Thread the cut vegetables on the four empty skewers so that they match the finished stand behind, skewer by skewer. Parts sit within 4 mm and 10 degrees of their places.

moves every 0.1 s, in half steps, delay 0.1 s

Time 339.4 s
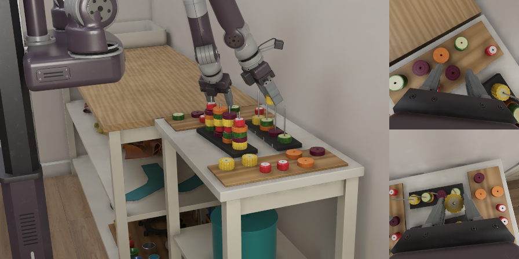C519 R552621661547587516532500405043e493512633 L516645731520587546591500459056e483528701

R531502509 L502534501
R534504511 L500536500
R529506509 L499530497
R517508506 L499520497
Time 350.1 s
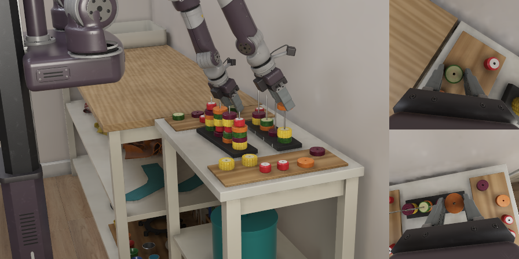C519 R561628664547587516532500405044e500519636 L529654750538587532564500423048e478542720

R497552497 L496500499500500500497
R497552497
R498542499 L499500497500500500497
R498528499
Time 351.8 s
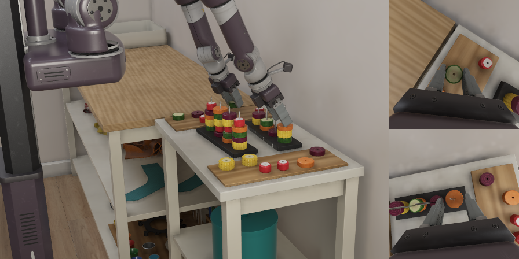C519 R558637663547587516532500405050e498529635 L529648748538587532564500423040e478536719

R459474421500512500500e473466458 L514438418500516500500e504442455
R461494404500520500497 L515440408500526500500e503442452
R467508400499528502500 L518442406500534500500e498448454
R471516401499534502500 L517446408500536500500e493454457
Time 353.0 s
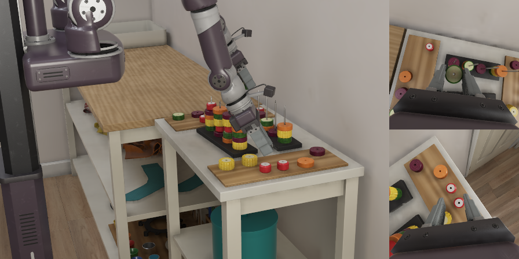C519 R542642615550587497491501400044e488526612 L537621706548586516532500405040e477510695

R496512492
R496506499
hold
hold
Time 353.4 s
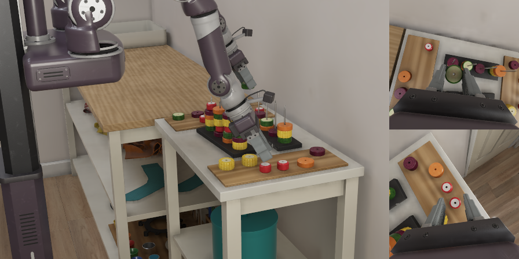C519 R541645613550587496491501400044e489529610 L538621705548586516532500405040e477510694

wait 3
L497498501
R499498502
hold
L497498501
hold
hold
R497510501 L509498505
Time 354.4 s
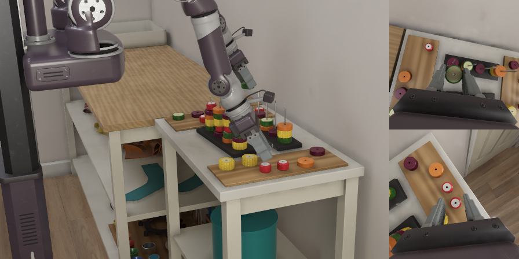C519 R542645613550587496491501400044e489529611 L538621706548586516532500405040e477510694

R497524501 L520498510
R497534501 L532500512
R498534499 L536504513
R498528499 L528508511
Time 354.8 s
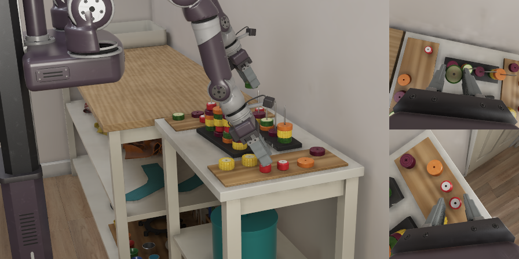C519 R541649614550587496491501400044e490533611 L542621707548587516532500405040e479511695

R497520501 L518508509
R497510501 L507508505
R497504501500500500497 L499510502
L498514499
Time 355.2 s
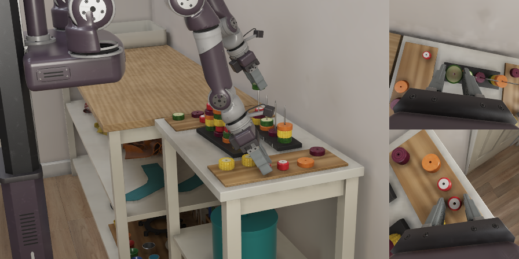C519 R542654614550587496491501400044e490538611 L546623709547587516532500405040e481514696

R498500499500500500497 L498518499
R498500499 L497526501
R498500499500500500497 L497532501
L496546500
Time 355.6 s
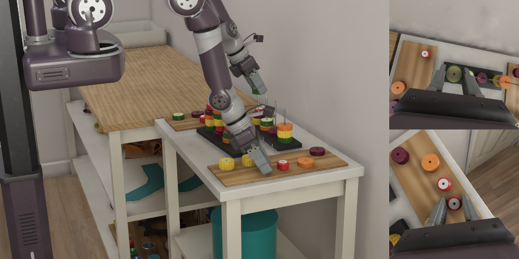C519 R542654614550587496491500400038e490538611 L547627709548586516532500405040e482518696

R497500501500500500497 L496556499
L498554499
R497500501500500500497 L498544499
L497530501
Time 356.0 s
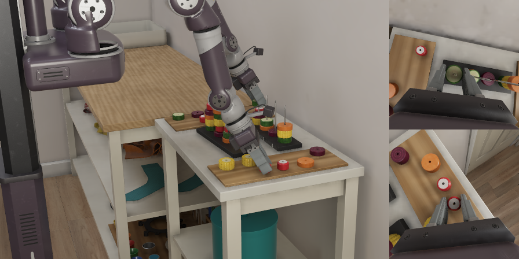C519 R541654614550587496491500400032e490538611 L546638709547587516532500405040e484528696

L497518501
L497508501
L498502499500500500506
R498500499
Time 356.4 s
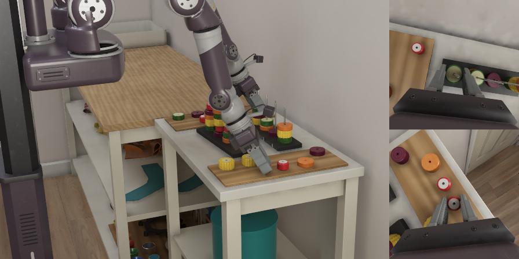C519 R541654614550587496491500400031e490538611 L546643709548586516532500405040e484533696

hold
hold
hold
hold
R498486499 L492488499
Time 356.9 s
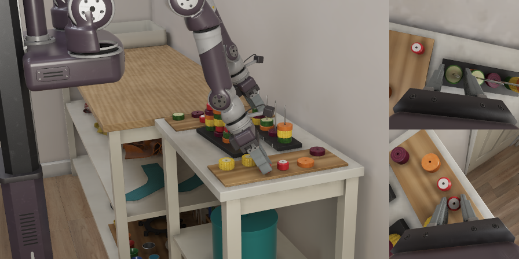C519 R541654614550587496491500400031e490538611 L546643709547587516532500405046e484533696

R499470504 L484474496
R500454522 L475456493
R500448545 L465448496500500500512
R505446572500494500500 L452452514500496500500
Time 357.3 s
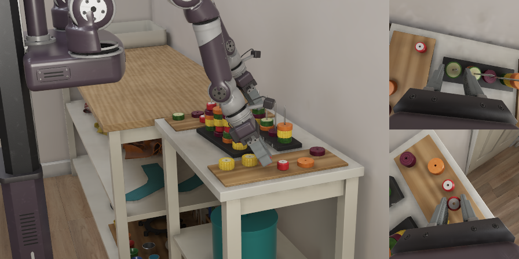C519 R542648616550587496491500400031e490533612 L543637708548586516532500405046e482528696

R507448595500486500500 L442466540500490500500
R508450605500478500500 L438488564499480502500
R509450606500472500500 L439508578499472502500
R509452606500466500500 L439518582500468500500
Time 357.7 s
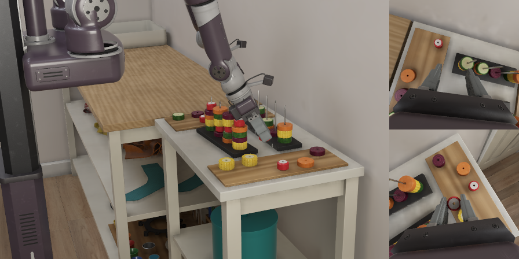C519 R543638635550587501502500400031e489524622 L532632717546587520541500409058e477519699

R509454606502464501500 L440520580502466501500
R509454608502466501500 L441520578502468501500
R508456605502472501500 L442522576502472501500
R507460595500482500500 L448524570500482500500
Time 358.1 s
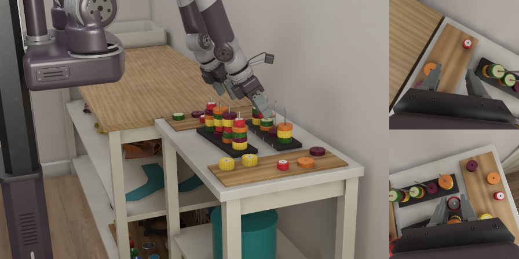C519 R546628657548587512526500403031e489518631 L521637733540587530560500420058e475521708

R506466581501490498500 L456526560500490500500
R505474562 L467524543
R503480544502498501500 L477522528
R501486526 L487516512
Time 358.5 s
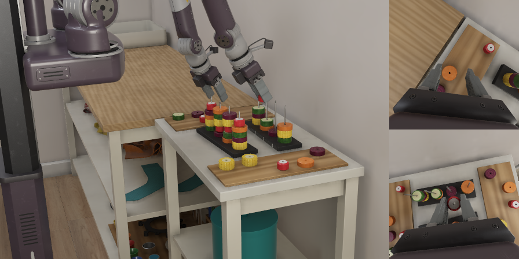C519 R547622673548587515532499405031e490513641 L513642744538587532566499425058e471525716

R501490515 L495512502
hold
hold
R499498497
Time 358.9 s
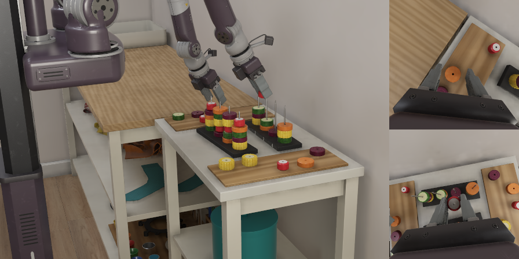C519 R547621676547587516532500405031e491511644 L512644746538587533566500425058e471528718

hold
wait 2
R498500495 L499498497
L498498495
hold
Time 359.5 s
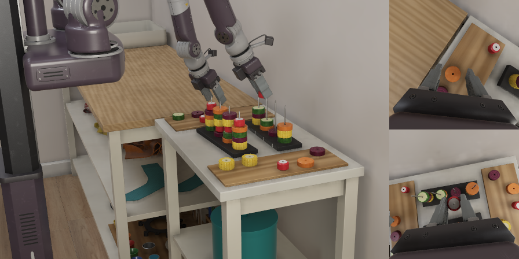C519 R547621676547587516532500405031e491512644 L512644745538587533566500425058e471528718

hold
hold
R499498497
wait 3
R508498501 L499510497
R521498506 L499524497
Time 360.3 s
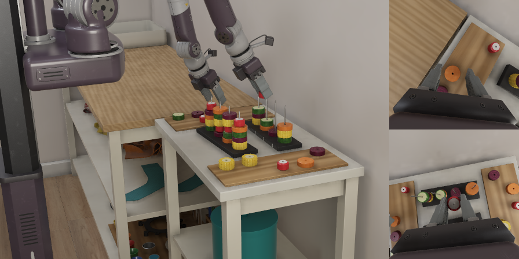C519 R548621676547587516532500405031e491512643 L512645745538587533566500425058e471528717

R533502508 L499534497
R539502510 L499534497
R531506509 L499528497
R519508505501500498500 L497520497
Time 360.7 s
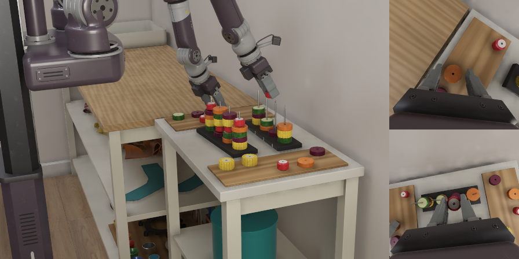C519 R554622678547587516532500405031e495514645 L512651745538587533566500425058e472534718

R508508501 L496510499
R503508499 L496504499500500500497
R498514499
R497520497 L499500497500500500497
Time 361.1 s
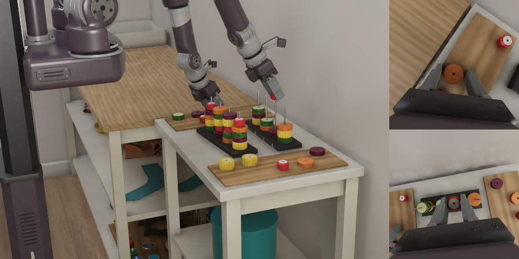C519 R557624679547587516532500405031e497517645 L512654745538587533566500425055e472537718

R499530497
R499542497 L501500498500500500497
R499562497
R496574499 L501500498500500500497
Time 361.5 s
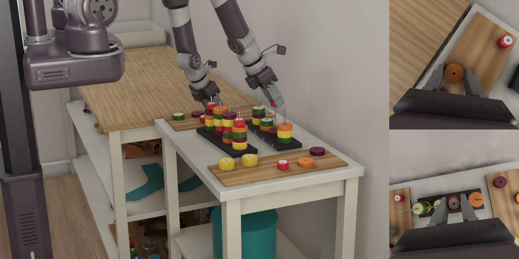C519 R557630679547587516532500405031e498523646 L512654745537587533566500425049e472537718

R496572499
R498560499 L500500500501500498497
R499542497
R499526497
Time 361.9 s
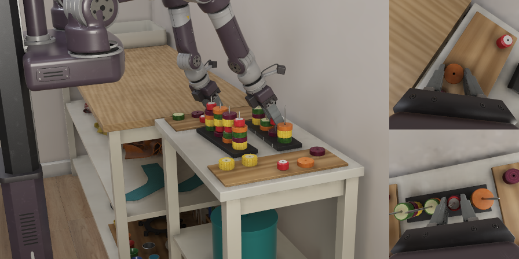C519 R557645679547587516532500405031e498536647 L512654745537587533566500425045e472537718

R498512499
R498504499500500500505
hold
hold
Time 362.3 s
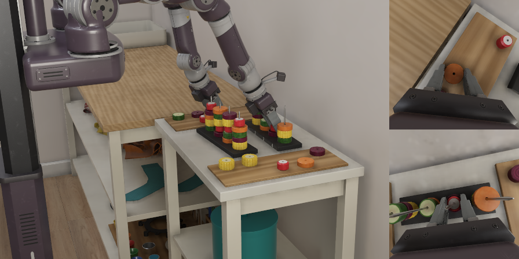C519 R557649679547587516532500405031e498540647 L512654745538587533566500425045e472537718

hold
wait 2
R493488495 L498486499
R486474493 L501470496
R474456488 L511452483
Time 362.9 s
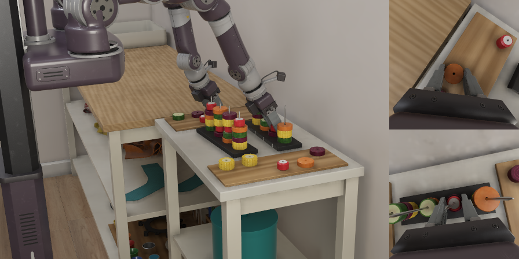C519 R557648679547587516532500405036e498540646 L512654745538587533566500425045e472537718

R465444478500500500519 L520444465500502500500
R458440452500502500500 L534438442500508500500
R455444427500506500500 L545436425500518500500
R456452411500512500500 L550440418500528500500
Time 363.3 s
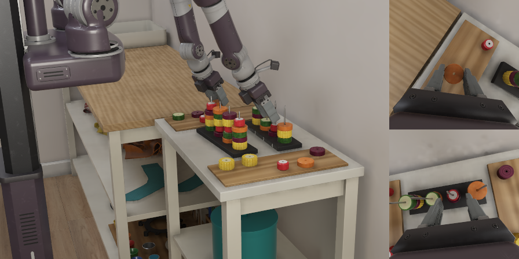C519 R551638675548586516532500405055e494528643 L516643739539587532564500423045e473527712

R459460404499516502500 L549444420500536500500
R462466402499518502500e478452451 L551448421500538500500e497478480
R462472401497520501500 L551448421500536500500
R463480399498522499500 L547452426500528500500
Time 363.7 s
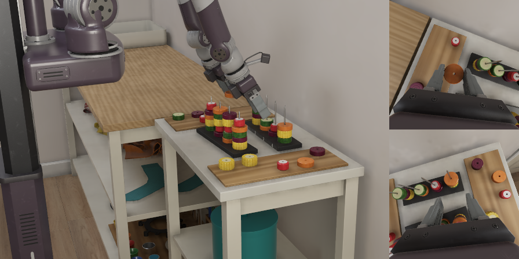C519 R542629656549586512522501403055e486517632 L527632722545586523545500411045e473518703

R462492396500520500500 L542456434500518500500
R464516401499518502500 L530468449
R469540412497514501500 L521476461
R478558438498510499500 L515484476
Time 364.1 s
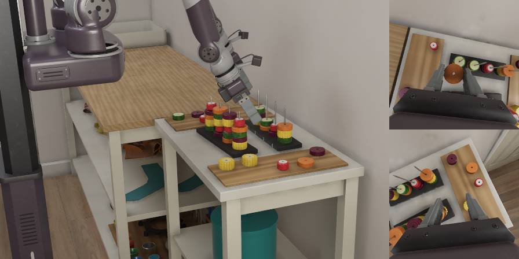C519 R535628636550587505509501400055e481514621 L535623709547587517532501405045e475512696

R485564465 L509490488498500499500
R491556484 L503496497
R494542493 L500496500
R496526499
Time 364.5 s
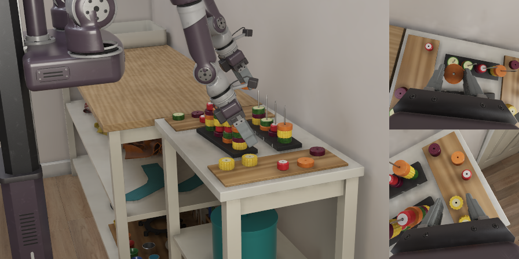C519 R532640627550587503505500400055e481524617 L538621706547587516532500405045e476510694

R496516499 L496498499
hold
hold
hold
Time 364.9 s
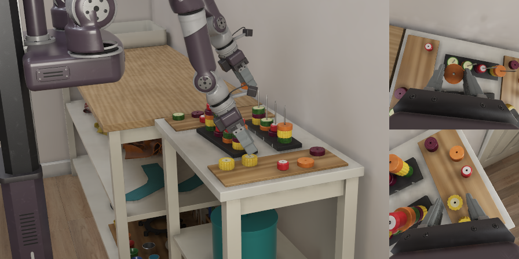C519 R532644627550586503505500400055e482528618 L538621705547587516532500405045e476510694

hold
R499498502
R499498504 L497498503
hold
hold
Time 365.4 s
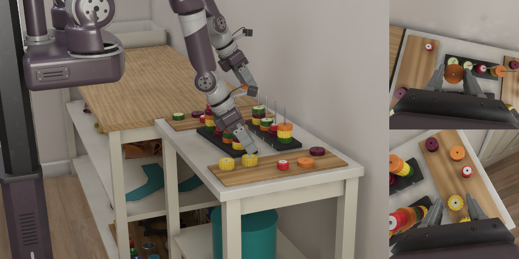C519 R532644628550586503505500400055e482528618 L538621706547587516532500405045e476510694

hold
R498510499 L507498503
R499524502 L519498507
R499534502 L530502511
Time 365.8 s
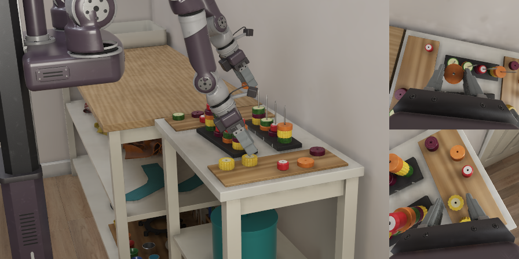C519 R532646628550586503505500400055e482529618 L539621706547587516532500405045e476510694

R499536502 L536504513
R498530499 L529506513
R498520499500500500500 L518506509
R496510499 L507508503
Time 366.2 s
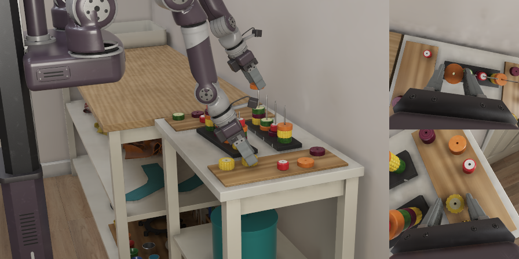C519 R532653628550587502505500400055e484536619 L546623709547587516532500405045e480513696

R496504500500500500497 L500510500
L498514499
R500500500500500500497 L498518499
L498530499
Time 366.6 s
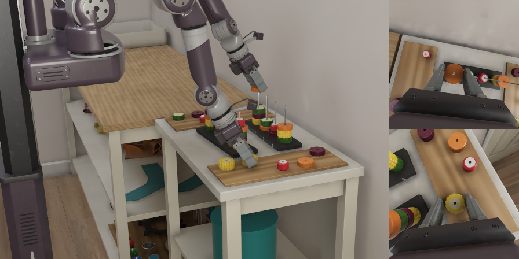C519 R532654628550587502505500400050e484538619 L546625709547587516532500405045e481516696

R498500499500500500497 L497538501
L497546501
R498498499500500500497 L498546499
L498538499
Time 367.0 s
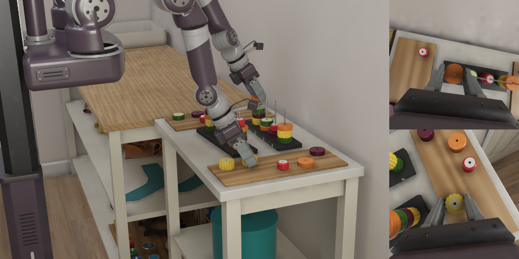C519 R532654628550587502505500400044e484538619 L546634709547587516532500405045e482523696

R497498501500500500497 L496524500
L497510501
R498498499500500500497 L496504500500500500505
L498500499
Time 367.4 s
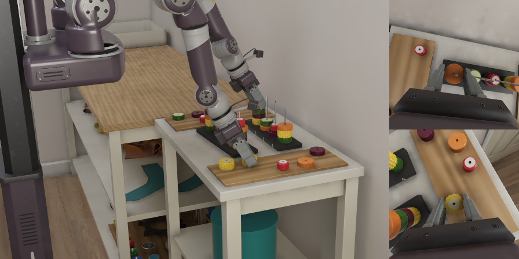C519 R532654628550587502505500400041e484537619 L546639709547587516532500405046e483529696

hold
hold
hold
R498486499 L496484500
R497470501 L496468500
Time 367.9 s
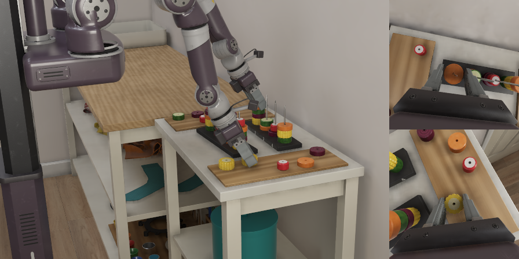C519 R532654628550587502505500400041e484537619 L546639709547587516532500405050e483529696

R497448503 L496446500
R499432508 L497432503500500500497
R508418524500496500500 L500426523500496500500
R515414544500492500500 L503436550500490500497
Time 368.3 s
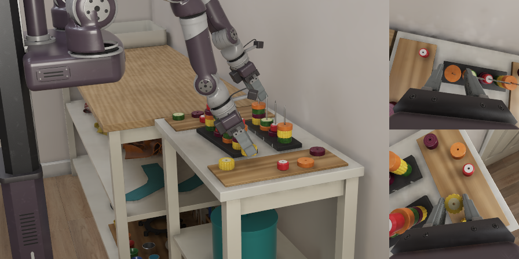C519 R532645629550587502505500400041e483529619 L547629709547587516532500405048e482520696

R520422567500486500500 L505476577500482500500
R524436584500480500500 L507522595500478500500
R529450594500478500500 L508552597500476500500
R530460597500476500500 L509562589500476500500
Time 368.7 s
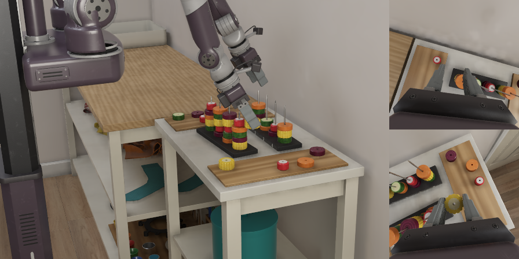C519 R536630641550587507514500401041e482516624 L548624723545587521542500409045e482517703

R529468599500478500500 L506564569502482501500
R528474596502480501500 L503562548502490501500
R527480589502486501500 L503552527
R523486577 L501542513
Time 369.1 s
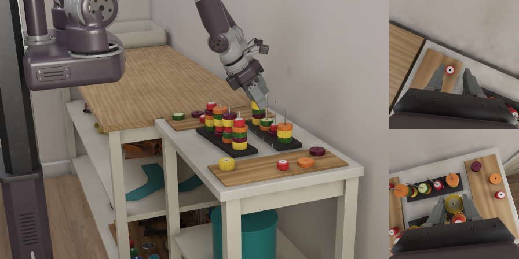C519 R543623661548587514529499404041e487512634 L550637738542587526553500415045e484532711

R517490558 L500528504501500498500
R514492542503498499500 L498516499
R509494527 L497506497
R505496515501500498500
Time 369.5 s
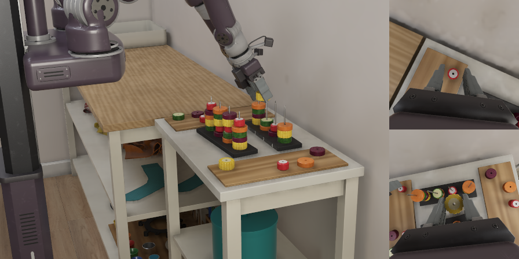C519 R547621674547587515532500405041e491512642 L550644740542587527554500416045e484539712

hold
R499496502
hold
hold
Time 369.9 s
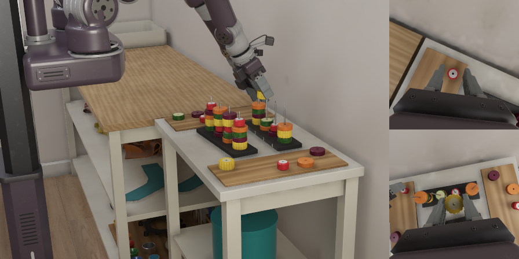C519 R548621676547587515532500405041e491512644 L550645740542587527553500416045e484540712

hold
hold
R498498495 L495496496
L494496493
R498498495
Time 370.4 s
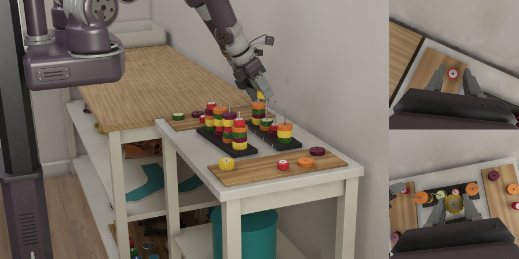C519 R548621676547587516532500405041e491512644 L550644740542587527554500416045e484540712

hold
hold
hold
R508498501 L494510498
R521498506 L496524499
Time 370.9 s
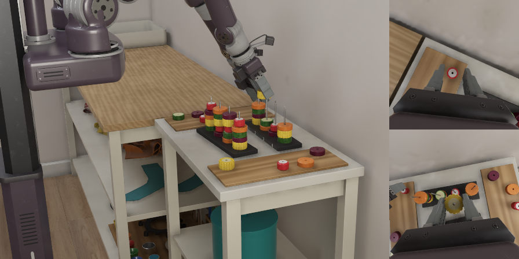C519 R548621676547587516532500405041e491512643 L550644739542587527554500416045e484539712

R533500510 L496534499
R536504511 L496536499
R531506509 L496530499
R518508504 L496520499
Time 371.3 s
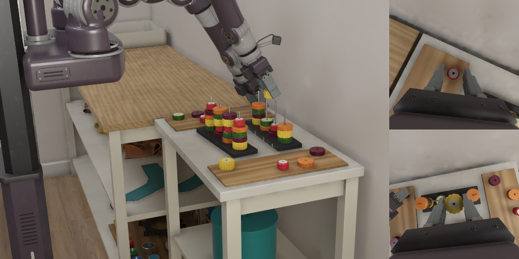C519 R554622678547587515532500405041e495514645 L550651739542587527554500416045e484546712

R507508503 L496510499
R500510500 L494506498500500500497
R496514499
R497518497 L497498497501500498497
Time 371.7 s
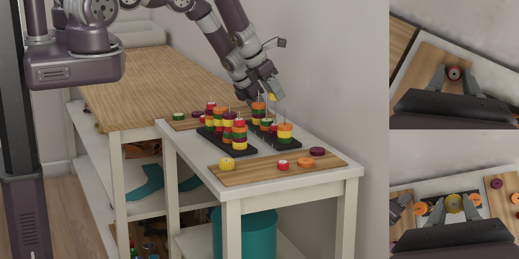C519 R557624679547587515532500405041e497517645 L550654740542587527554500416042e484550712

R499526497
R499534497 L497498497500500500497
R497548497
R497556497 L494498498500500500497
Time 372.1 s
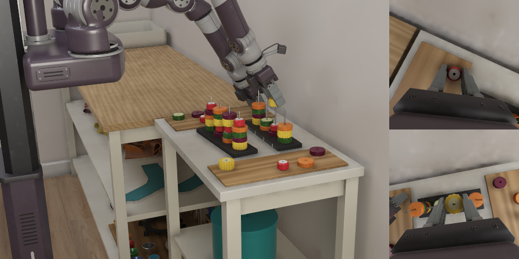C519 R557630679547587515532500405041e497522646 L550654740542587527554500416036e484550711

R496554499
R496544499 L494498498500500500497
R496530499
R499518497 L496498499500500500497
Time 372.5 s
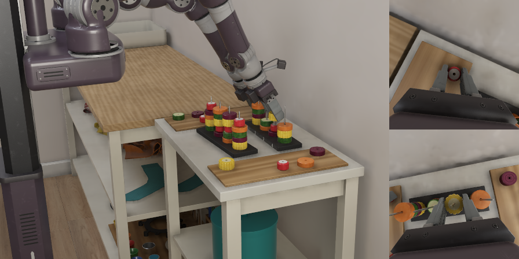C519 R557641679547587515532500405041e498532646 L550654740542587527554500416031e484550712

R497510497
R499502497500500500508
hold
hold
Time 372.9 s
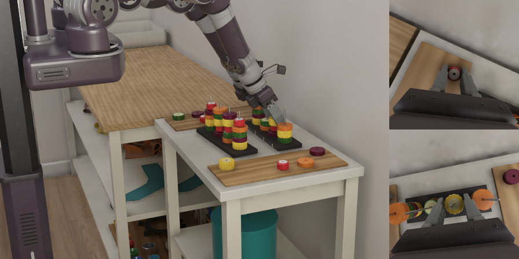C519 R557644679547587515532500405049e498535647 L550654740542587527554500416031e484550712

R496498499
hold
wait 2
R493486495 L495484496
R486470493 L495468496
